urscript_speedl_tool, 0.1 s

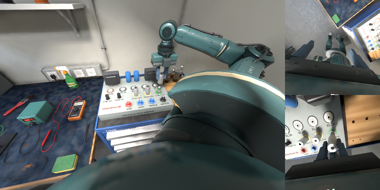R 99 286 433, 0 100 0, 98 0 17, 28. L -344 -32 25, 0 100 0, 65 0 76, 110. Base. Head -49 44. Camera 458, 0 70 71, 100 0 0

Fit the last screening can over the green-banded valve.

speedl(in_tool([-0.003, 0.006, 0.080, 0.00, 0.00, 0.00]), a=5) # right
rq_move(255) # right
speedl(in_tool([0.000, 0.000, 0.000, 0.00, 0.00, 0.00]), a=5) # left
rq_move(0) # left
set_base([0.000, 0.000, 0.00])
set_head([0.00, 0.00])
